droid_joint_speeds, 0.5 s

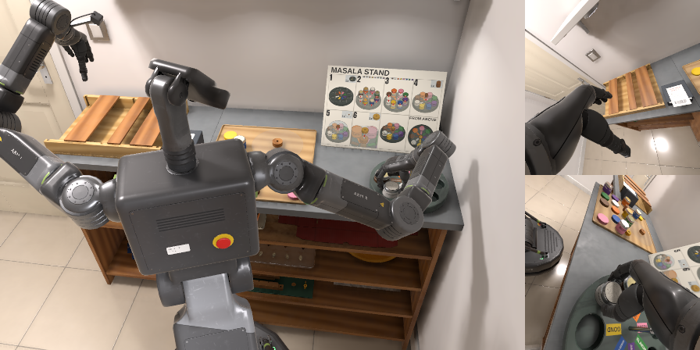R joints -32 55 56 75 95 -98 -86, 197 -629 55, -1 1 -100, 66 75 0, 43, tips 15 17 124, 24 76 125, 6 76 125, -10 43 56, -22 42 51. L joints 112 45 -65 90 79 -102 41, 493 242 466, 1 0 -100, -100 2 -1, 96, tips 15 12 123, 21 -106 124, 4 -106 125, -13 -107 122, -28 -104 102. Torso joints 341. Base. Camera -759 -54 1053, 74 -12 -66, -20 -98 -5

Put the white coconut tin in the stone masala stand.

[0.00, 0.00, -0.01, 0.00, 0.00, 0.01, -0.01, 0.56, 0.000, -0.026, 0.004, 0.001, 0.014, 0.002, 0.000, 0.012, 0.003, 0.000, 0.000, 0.000, 0.000, 0.000, 0.000, 0.00, 0.00, 0.00, 0.00, 0.00, 0.00, 0.00, 0.00, 0.000, 0.000, 0.000, 0.000, 0.000, 0.000, 0.000, 0.000, 0.000, 0.000, 0.000, 0.000, 0.000, 0.000, 0.000, 0.000, 0.000, 0.000, 0.000]
